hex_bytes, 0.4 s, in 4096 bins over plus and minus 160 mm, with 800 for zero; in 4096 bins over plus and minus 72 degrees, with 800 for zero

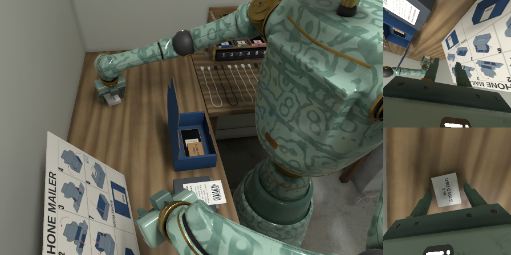R -317 748 901, -15 95 28, 86 -1 51, 78. L -68 531 282, -43 70 56, -79 0 -61, 38. Base. Camera 766, 2 71 70, 100 -3 0

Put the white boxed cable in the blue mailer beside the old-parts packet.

8007F97FD800800800577800800800800800800A68800800800
